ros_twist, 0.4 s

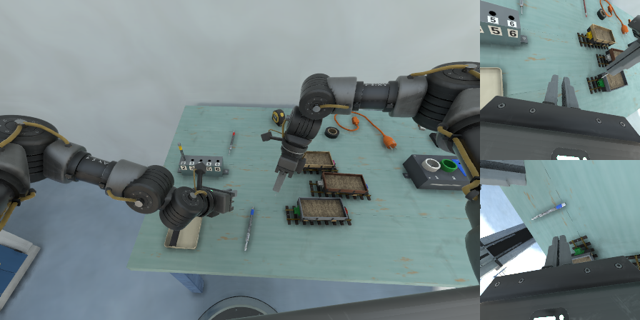R 455 -159 953, -32 27 -91, 81 -42 -41, 1. L 461 -18 931, 52 -55 -65, -49 -82 30, 9. Base. Head -6 50. Camera 127 -9 1485, 64 -7 -76, -11 -99 0

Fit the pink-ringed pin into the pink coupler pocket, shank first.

right_twist: {linear: {x: -0.050, y: -0.082, z: -0.026}, angular: {x: -0.27, y: -0.47, z: 0.48}}
right_gripper: {position: 0.004}
left_twist: {linear: {x: 0.022, y: 0.050, z: -0.016}, angular: {x: 0.03, y: 0.49, z: 0.55}}
left_gripper: {position: 0.010}
cmd_vel: {linear: {x: 0.000, y: 0.000}, angular: {z: 0.000}}
head: {pan: 0.00, tilt: 0.00}
